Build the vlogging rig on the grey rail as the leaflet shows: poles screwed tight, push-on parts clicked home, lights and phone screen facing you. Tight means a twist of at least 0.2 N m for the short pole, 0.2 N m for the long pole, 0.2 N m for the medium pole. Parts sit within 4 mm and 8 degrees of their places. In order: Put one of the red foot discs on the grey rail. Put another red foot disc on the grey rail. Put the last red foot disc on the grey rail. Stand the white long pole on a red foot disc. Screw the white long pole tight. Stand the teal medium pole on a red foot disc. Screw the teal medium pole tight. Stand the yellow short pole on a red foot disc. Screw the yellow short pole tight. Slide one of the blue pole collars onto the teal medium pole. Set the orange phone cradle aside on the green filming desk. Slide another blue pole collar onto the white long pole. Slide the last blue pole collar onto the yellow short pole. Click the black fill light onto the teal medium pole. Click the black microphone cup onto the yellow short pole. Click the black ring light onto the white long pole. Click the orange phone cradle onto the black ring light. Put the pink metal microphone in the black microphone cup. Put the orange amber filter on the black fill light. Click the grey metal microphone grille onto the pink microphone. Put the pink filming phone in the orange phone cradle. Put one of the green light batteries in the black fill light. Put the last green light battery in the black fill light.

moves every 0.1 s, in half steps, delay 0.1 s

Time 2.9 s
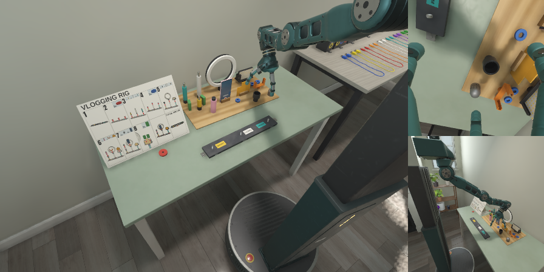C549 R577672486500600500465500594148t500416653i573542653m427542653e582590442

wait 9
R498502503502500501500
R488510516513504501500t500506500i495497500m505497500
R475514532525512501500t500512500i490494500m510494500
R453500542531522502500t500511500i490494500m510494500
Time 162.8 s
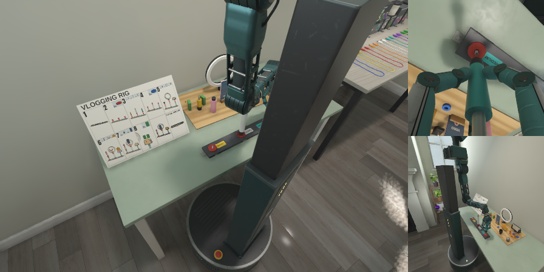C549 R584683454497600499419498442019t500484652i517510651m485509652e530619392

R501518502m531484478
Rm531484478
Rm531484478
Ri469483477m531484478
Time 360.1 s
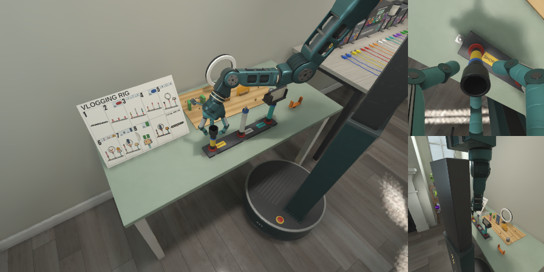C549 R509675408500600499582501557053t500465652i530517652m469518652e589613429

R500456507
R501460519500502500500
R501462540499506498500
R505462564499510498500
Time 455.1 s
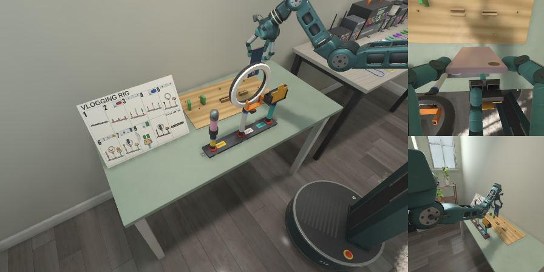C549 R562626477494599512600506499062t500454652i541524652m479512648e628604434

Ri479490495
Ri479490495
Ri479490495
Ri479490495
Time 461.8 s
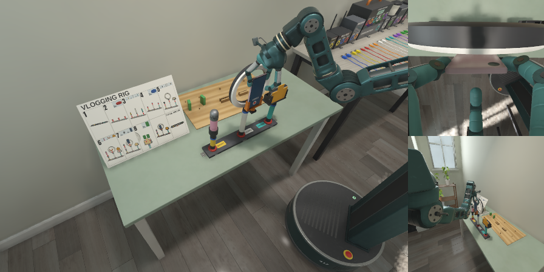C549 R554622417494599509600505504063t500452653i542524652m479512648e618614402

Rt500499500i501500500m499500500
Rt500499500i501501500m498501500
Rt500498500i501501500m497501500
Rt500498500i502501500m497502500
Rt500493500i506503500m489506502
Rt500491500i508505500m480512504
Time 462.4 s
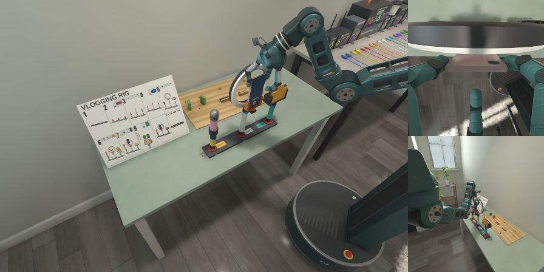C549 R554622417494599509600506504069t500449653i544526652m476514648e618614402

Rt500494500i505503500m479512504
Rt500499500i501501500m485509502
Rt500502500i498499500
Rm496502500
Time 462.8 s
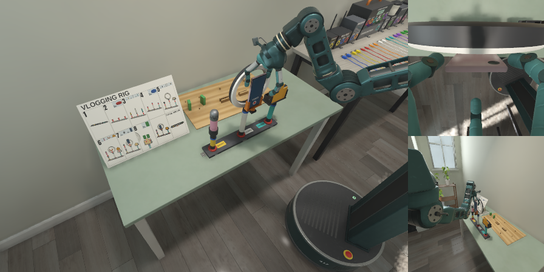C549 R554622417494599509600506504095t500443653i550529653m455526652e618614402

R500492500
R500474500
R500456500
R500448500
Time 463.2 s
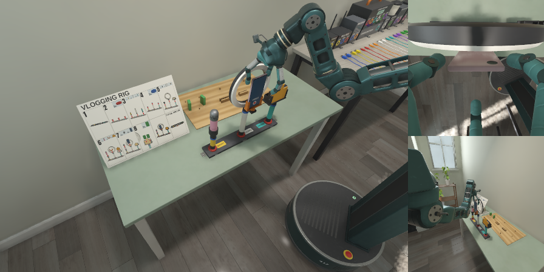C549 R554618417494599509600506504094t500444653i548528653m453527653e617613402

R500450494500496500500t500504500i496498500m504498500
R496462476500488500500t500509500i491495500m509495500
R492476452499478498500t500511500i490494500m510494500
R487490424497464499500t500511500i490494500m510494500
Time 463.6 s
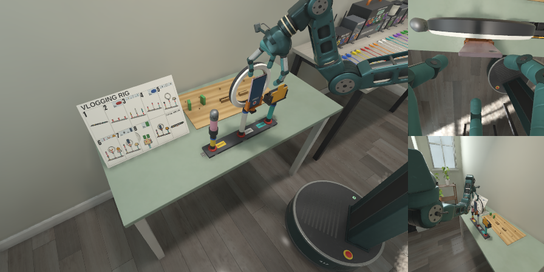C549 R553609413494599509599506510083t500450653i543525653m458524653e614606402

R484500404497454499500t500512500i490494500m509495500
R483508396497450499500t500504499i495497499m505497499
R483512394498450501500t500502500i499499500m501499500
R483514394498452501500t500501500i499500500m501500500
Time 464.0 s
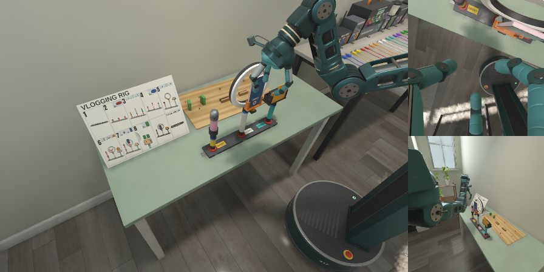C549 R550609392492600505590505544061t500461652i534519652m467519652e611604394

R485514393497452499500t500507499i493496499m507496499
R485514395496450499500t500501500i499500500m501500500
R485514395496450501500t500503499i497498499m503498499
R485514395496450501500t500499501i501501501m498501501
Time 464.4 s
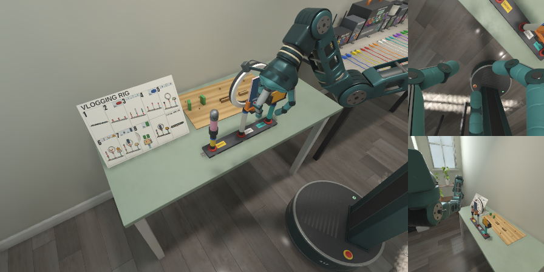C549 R546613369492600500568505574054t500464652i531518652m470518652e610603384

R487514394496452501500
R489514394496452501500
R490516396496452501500
R490514398497452503500
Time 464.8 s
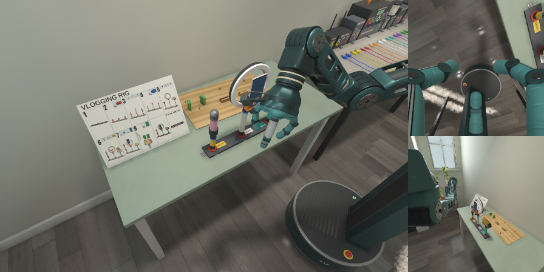C549 R544616345492600496536507593056t500464653i532518653m468518653e609598374

R494512409497458503500
R497510429497468503500
R499506454497478503500
R499502479
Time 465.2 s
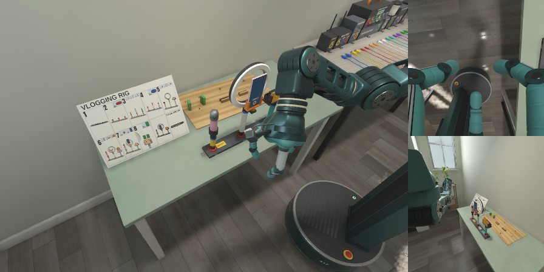C549 R542619326492599491506509599056t500464653i532518653m468518653e608587364

hold
hold
hold
B502500500
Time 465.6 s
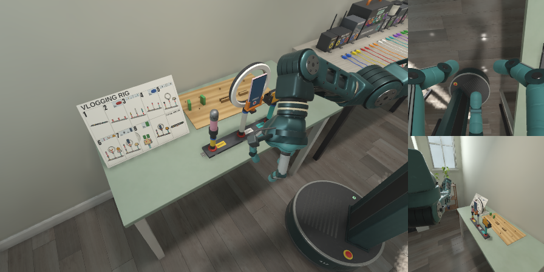C549 R542619325492599491505510599056t500464653i532518653m468518653e608587364

B511500501
B526500503
B540500504
B550500505
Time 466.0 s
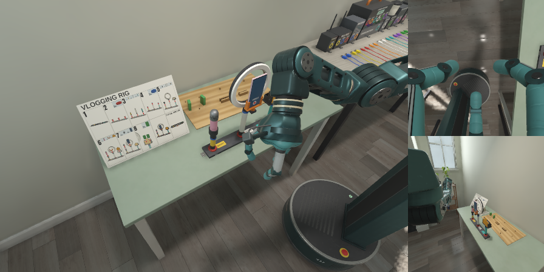C549 R538618327491599491505509599056t500464653i532518653m468518653e603587366

B557500506
B558500507
B555500507
B546500506
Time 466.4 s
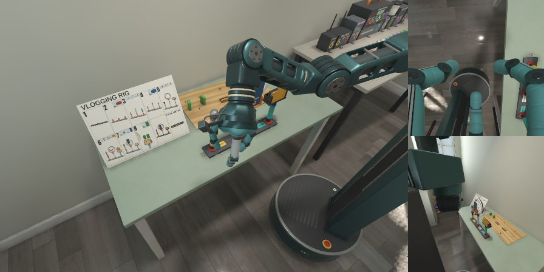C549 R515619337492599491503510599056t500464653i532518653m468518653e582587375

B535500504
B521500502
B510500499
B511500488
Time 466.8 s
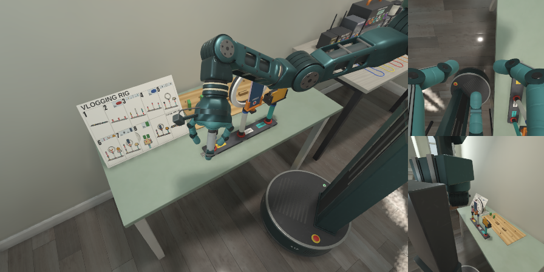C549 R503619342493599490502510599056t500464653i532518653m468518653e568587381

B524500470
R495502506 B539499453
R482508517 B549498441
B554497435
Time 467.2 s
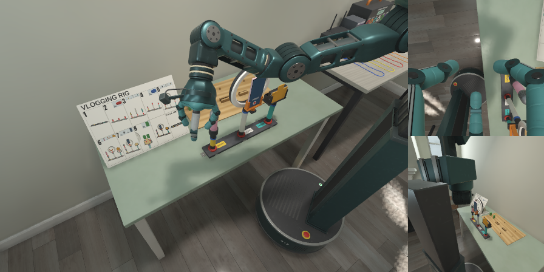C549 R490618363490599492512509599056t500464653i532518653m468518653e559587394

R495502509 B553497439
B546498448
B534499461
B519499477
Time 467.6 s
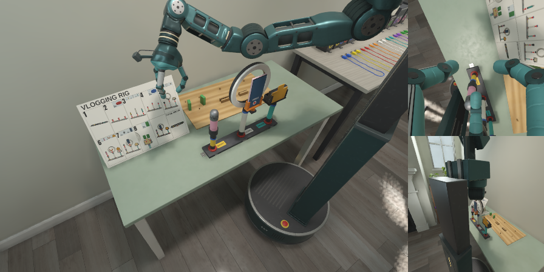C549 R466619408490599493529510595056t500464653i532518653m468518653e541587426

R505498489
R504498488
hold
hold
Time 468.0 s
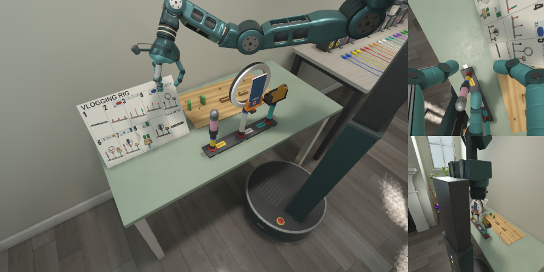C549 R465619413490599493532510594056t500464653i532518653m468518653e538587433

hold
R497502507
hold
hold
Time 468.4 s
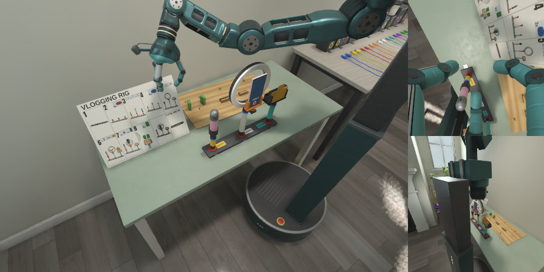C549 R465619414490599493532510594056t500464653i532518653m468518653e538587433

hold
hold
R501508523507494503500
R503516547513486505500
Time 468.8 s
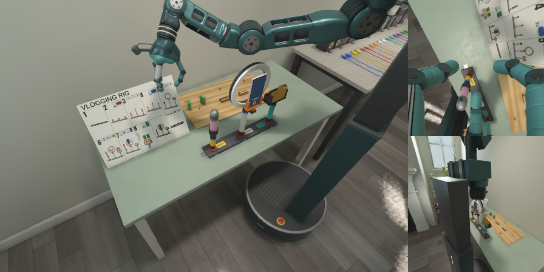C549 R465619413489599494531509595056t500464653i532518653m468518653e538587433

R503524568521478505500
R504530584526472509500
R507532592528470510500
R506534595529470507500
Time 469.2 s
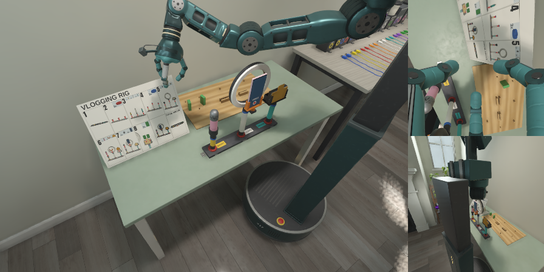C549 R465625430483598508514494599056t500464653i532518653m468518653e539590437

R505534596529468507500
R506536595528468505500
R509538595528470505500
R508540594525470505500
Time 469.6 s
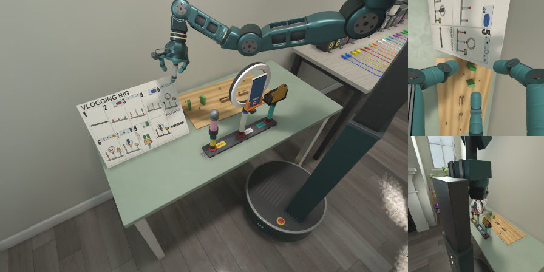C549 R466632451474594523491473596056t500464653i532518653m468518653e541594444

R508542594525468505500
R509544591527464504500
R509548581526456502500
R508548569526448502500
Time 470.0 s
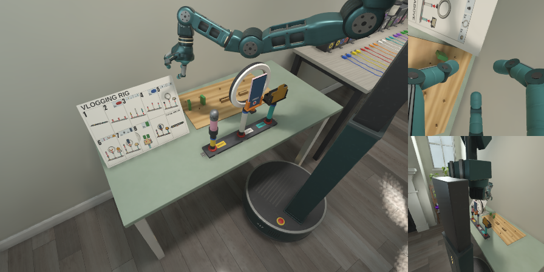C549 R468642472464587533468455584056t500464653i532518653m468518653e544600451

R509548556523440499500
R514550546519432496500
R523552537517428496500
R531556532514428495500
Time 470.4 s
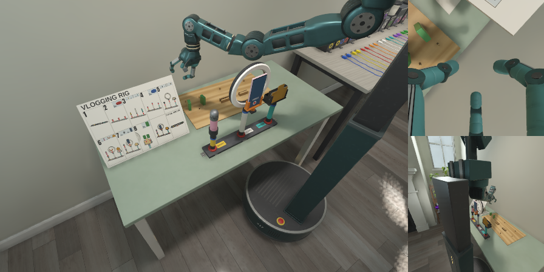C549 R471653484450583526434445552056t500464653i532518653m468518653e548606456

R541554528510428493500
R550552524507428493500
R558548521504428492500
R561548519504428492500
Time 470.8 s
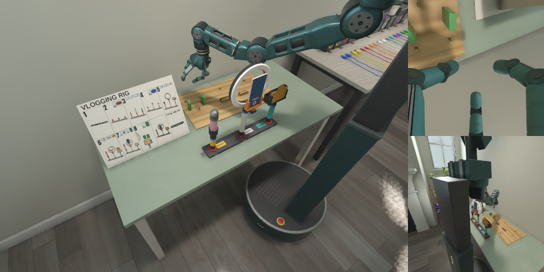C549 R480665489446584502416446506056t500464653i532518653m468518653e555614461

R565550517504426492500
R567552513503428493500
R558552511503438493500
R547552509503450493500
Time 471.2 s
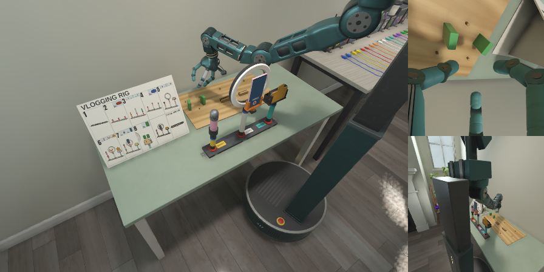C549 R496678493458587476425452456056t500464653i532518653m468518653e564622465

R529546504502470496500
R513536501502488499500
R504522499
R500506500500500500500
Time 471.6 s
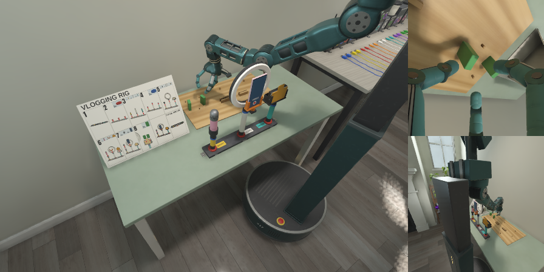C549 R501685493464588471431453445056t500464653i532518653m468518653e566624466

hold
hold
R497518499
R496538501501500502500
